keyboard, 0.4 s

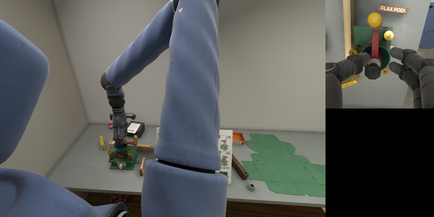R -226 579 655, -1 100 1, -7 1 -100, 35, tips 0 -30 176, 15 28 178, -15 29 178. Base. Camera 798, 0 51 86, 100 1 0

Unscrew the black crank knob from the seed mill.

> a51 w2 x1
